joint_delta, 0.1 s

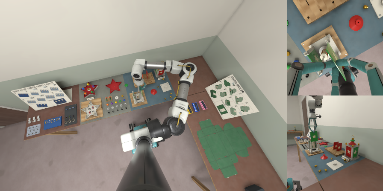R joints 99 40 -97 108 -84 91 38, 437 -107 264, -3 -6 -100, -87 -49 6, 0, tips 0 -4 198, 7 4 199, -4 2 199. Torso joints 422. Base. Camera 39 -23 1141, 35 -10 -93, -28 -96 0

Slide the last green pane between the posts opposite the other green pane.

R499501500503499499501522t500516493i478488489m523487488
